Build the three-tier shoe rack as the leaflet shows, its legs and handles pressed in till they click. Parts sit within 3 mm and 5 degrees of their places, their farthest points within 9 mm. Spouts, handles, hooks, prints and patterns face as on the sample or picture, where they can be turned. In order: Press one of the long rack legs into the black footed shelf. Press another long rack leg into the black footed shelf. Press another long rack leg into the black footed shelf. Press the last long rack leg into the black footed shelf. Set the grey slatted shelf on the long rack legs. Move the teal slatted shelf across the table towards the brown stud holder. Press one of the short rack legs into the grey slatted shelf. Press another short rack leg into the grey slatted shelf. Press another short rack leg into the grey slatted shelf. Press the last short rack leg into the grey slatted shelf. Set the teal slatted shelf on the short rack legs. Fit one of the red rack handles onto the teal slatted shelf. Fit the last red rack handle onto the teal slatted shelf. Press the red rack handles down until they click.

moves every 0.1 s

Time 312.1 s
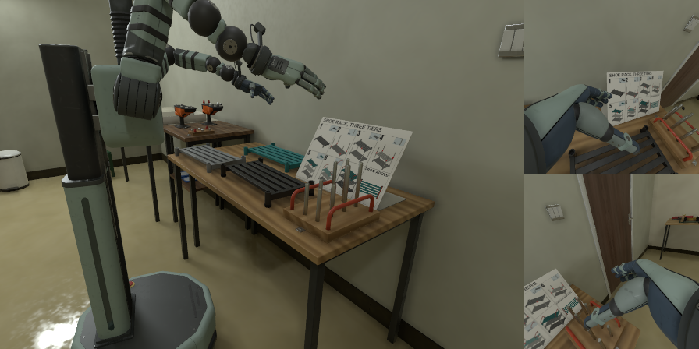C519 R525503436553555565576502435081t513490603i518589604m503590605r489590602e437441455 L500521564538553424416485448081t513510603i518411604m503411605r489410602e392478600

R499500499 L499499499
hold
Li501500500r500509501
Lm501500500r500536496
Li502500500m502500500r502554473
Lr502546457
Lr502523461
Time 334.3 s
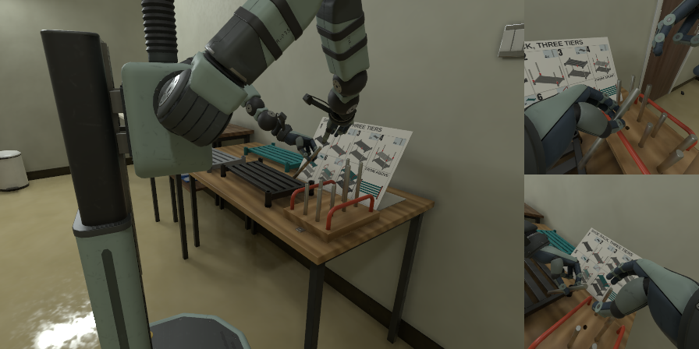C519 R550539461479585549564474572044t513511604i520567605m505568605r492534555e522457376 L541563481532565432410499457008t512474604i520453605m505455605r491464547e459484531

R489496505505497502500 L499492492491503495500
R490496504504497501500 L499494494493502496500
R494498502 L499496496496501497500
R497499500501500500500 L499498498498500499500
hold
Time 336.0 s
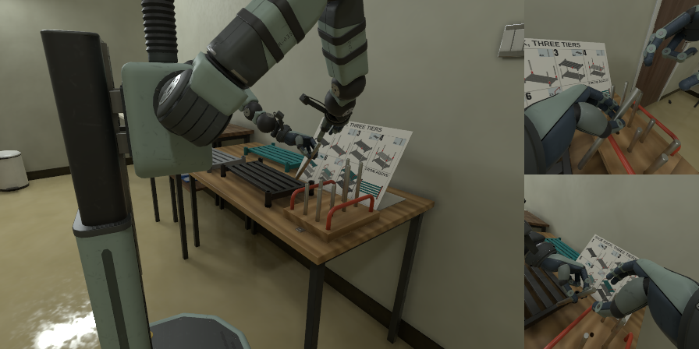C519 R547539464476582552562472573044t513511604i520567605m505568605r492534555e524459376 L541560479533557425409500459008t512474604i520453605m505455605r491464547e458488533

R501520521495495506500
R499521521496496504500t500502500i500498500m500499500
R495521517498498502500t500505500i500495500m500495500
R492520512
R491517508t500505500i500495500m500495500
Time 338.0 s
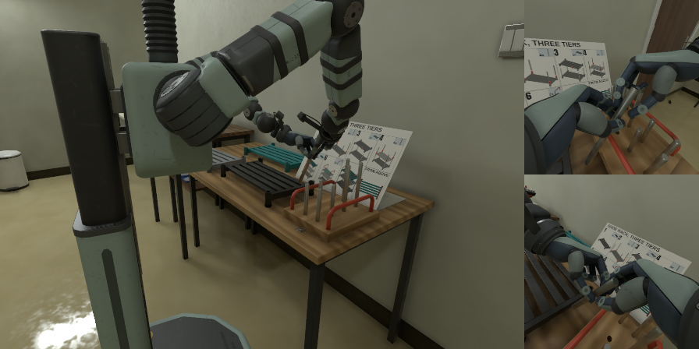C519 R545554476468583545559480578012t512520604i521547605m505543605r492534555e530469390 L541560479533557425409500459006t512474604i519455604m505455605r491464547e457489533

Rt501508499i499498499m500499499r500500499 Lt501491498i500503500
Rt501512498i498496498m500498498r500500497
Rt501510498
Ri499494498m500497499
Ri499493498m500497500r500500498
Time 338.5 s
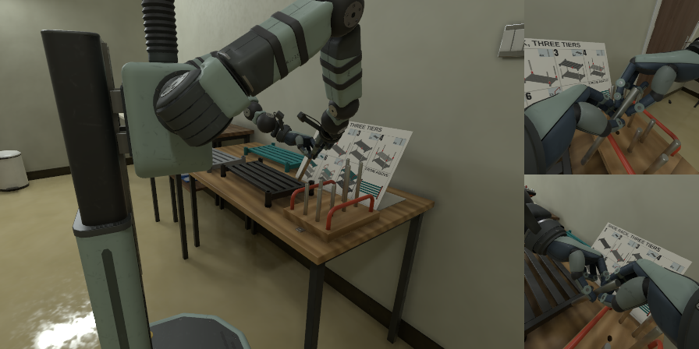C519 R544554476468583545559481578004t512527604i520546605m505541603r492534553e530469390 L541560479533557425409500459006t512473604i520455605m505455605r491463547e458488533

Rt501507498r500500498
Rt501508498i498492498r500500498
Rt501509498m499498500r500500498 Lt501493498m500504498
Rt502509498i498491497m499498499r500500498 Lt500497499i500501499m500502499
Rr500500498 Lt500501500i500499500m500499500
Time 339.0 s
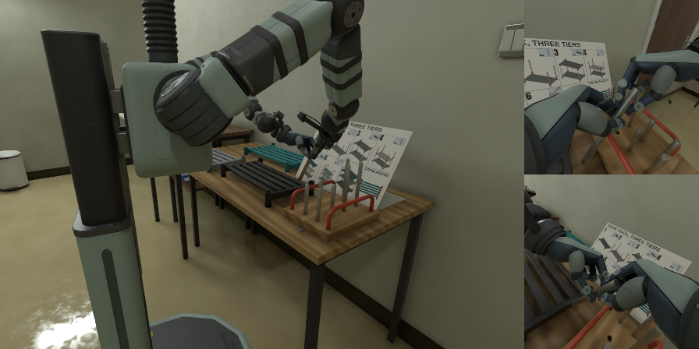C519 R545554476468583545559481578001t511528604i520546606m505538603r492534550e530469390 L541560479533557425409500459006t512474604i520455605m505455605r491463547e458488533

Rt503507498i498492497r500501498
Rt502503499i498494498m501502501 Lt500501500i500499500m500499500
Rt503502500r500502500 Li500499500m500499500
Ri499494498r500501501 Lt500502500i500497500m500497500
Rt502504499 Lt501506500i500492500m500492500r500501502
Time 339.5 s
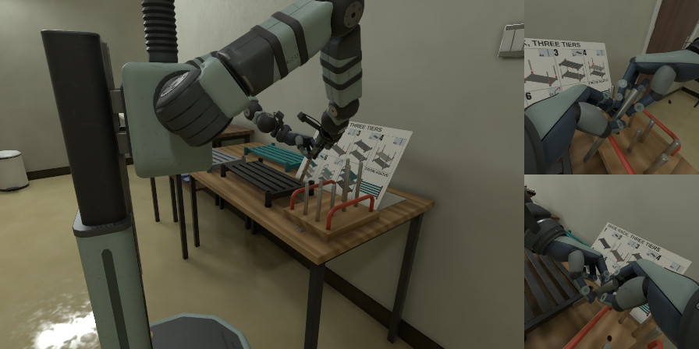C519 R545554476468583545559481578004t512526605i520545606m505539604r492535548e530469390 L541560479533557425409500459011t512476604i520453605m505453605r491463547e458488533

Rr500500501 Lt501510500i500488500m500488500r500502505
Lt501507500r500502505
Lt500503500r500502506
Lt500499500
Lt500497500i500499500r500500503
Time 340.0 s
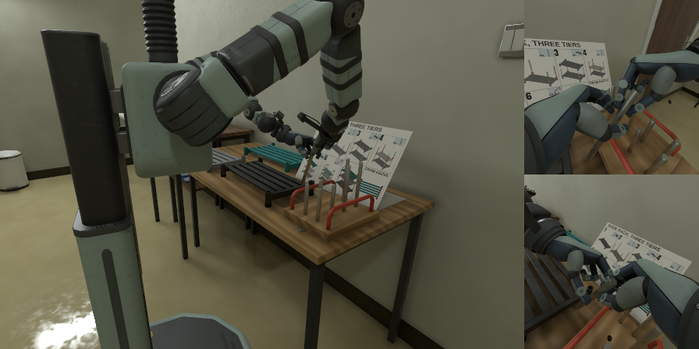C519 R545554476468583545559481578003t512526604i521545606m505539604r492535549e530469390 L541560479533557425409500459030t512484604i520441605m505441605r492466553e457488533

Lr500500502
hold
hold
hold
hold
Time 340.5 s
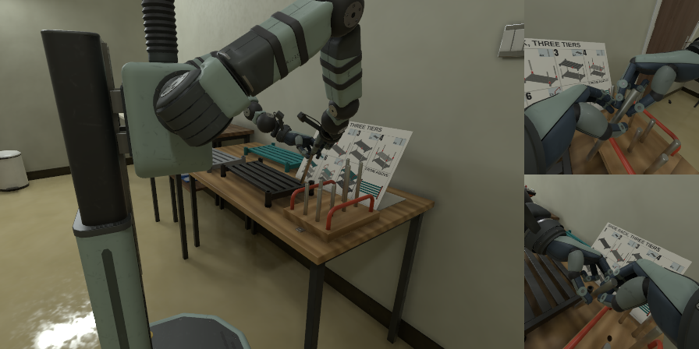C519 R545554476468583545559481578003t512526604i521545606m505539604r492535549e530469390 L541560479533557425409500459028t513481604i520441605m505441605r492466555e457488533

hold
L498497502
L496494505
L494490510
L492487515
